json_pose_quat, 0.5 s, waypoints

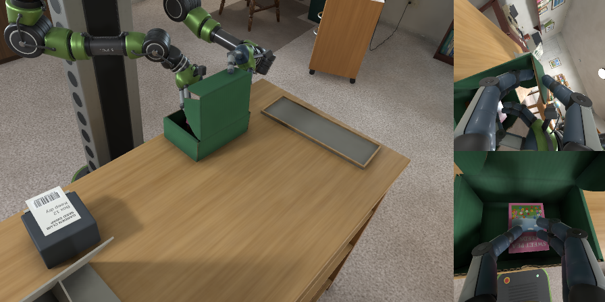R 425 -1 66, 69 -15 -71, -2 -98 19, 22, tips 0 -20 145, 12 19 146, -12 19 146. L 484 66 192, 45 -89 -3, -45 -26 85, 23, tips 0 29 146, 12 -2 139, -12 -22 146. Base. Camera 1033 -637 746, -45 58 -68, 73 68 9
{"right": {"position": [0.425, -0.001, 0.066], "rotation": [0.091, 0.924, 0.026, 0.370], "gripper": 0.022, "thumb": [0.000, -0.020, 0.145], "index": [0.012, 0.019, 0.146], "middle": [-0.012, 0.019, 0.146]}, "left": {"position": [0.484, 0.066, 0.192], "rotation": [0.608, 0.718, -0.028, 0.338], "gripper": 0.023, "thumb": [0.000, 0.029, 0.146], "index": [0.012, -0.002, 0.139], "middle": [-0.012, -0.022, 0.146]}, "base": [0.000, 0.000, 0.000]}

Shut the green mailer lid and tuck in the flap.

{"right": {"position": [0.424, -0.003, 0.052], "rotation": [0.098, 0.928, 0.029, 0.358], "gripper": 0.041, "thumb": [0.000, -0.038, 0.148], "index": [0.012, 0.020, 0.146], "middle": [-0.012, 0.021, 0.147]}, "left": {"position": [0.479, 0.083, 0.179], "rotation": [0.513, 0.840, 0.032, 0.175], "gripper": 0.021, "thumb": [0.000, 0.025, 0.145], "index": [0.012, -0.023, 0.146]}}
